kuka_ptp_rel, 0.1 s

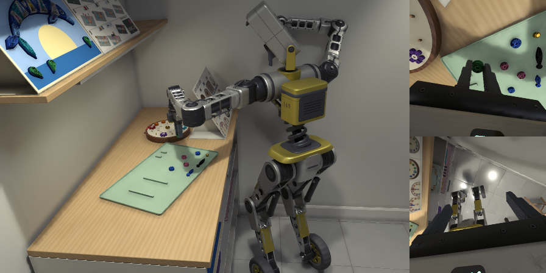R joints 137 46 -107 109 -54 98 -120, 358 -184 302, 0 0 -100, 0 -100 0, 110. L joints 92 111 -93 122 -91 90 -79, 249 473 89, 0 0 -100, -100 -1 0, 23. Torso joints 388. Base. Camera -1227 981 823, 82 -36 -44, -43 -90 -7

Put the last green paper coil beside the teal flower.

L: PTP_REL {A1 -0.64, A2 -5.38, A3 0.71, A4 -4.28, A5 0.32, A6 -0.02, A7 3.09}
L: GRIP(20.0)
